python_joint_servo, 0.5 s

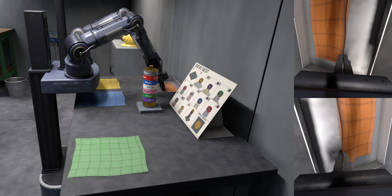R joints -18 72 -5 77 -54 25 -28, 615 -29 30, 37 0 -93, 93 -1 37, 2. L joints -8 64 -12 84 -44 15 -47, 616 156 31, 37 0 -93, -93 0 -37, 2. Torso joints 573. Base. Camera 138 -1444 552, 23 90 -37, 97 -23 5
right.servo_j([-0.315, 1.251, -0.086, 1.337, -0.948, 0.432, -0.483])
right.gripper.move(0.002)
left.servo_j([-0.148, 1.122, -0.201, 1.469, -0.771, 0.257, -0.828])
left.gripper.move(0.002)
torso.move(0.573)
base.move(0.000, 0.000, 0.000)

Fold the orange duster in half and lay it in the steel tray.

right.servo_j([-0.330, 1.257, -0.107, 1.360, -0.945, 0.409, -0.464])
right.gripper.move(0.001)
left.servo_j([-0.167, 1.132, -0.232, 1.495, -0.776, 0.221, -0.802])
left.gripper.move(0.000)
